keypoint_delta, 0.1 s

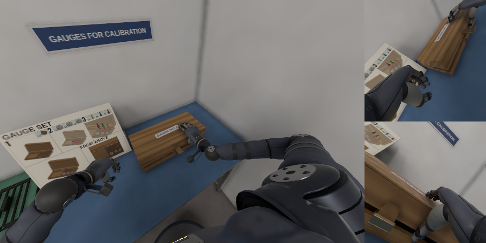R 12 564 454, -35 76 54, -41 -65 64, 96, tips 15 -13 122, 21 105 124, 4 106 126, -12 107 121, -28 105 102. L -288 521 210, 0 99 10, -4 10 -99, 14, tips 15 -32 124, 24 -61 125, 6 -61 125, -10 -40 66, -21 -39 60. Base. Camera 644, 0 70 71, 100 0 0

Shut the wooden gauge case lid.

R507502490499499503500497502t500503501i500501500m500500500r500500500l500500500 L500500500499500505499501496t500500500i500500500m500500500r500500501l501500500 B500500500
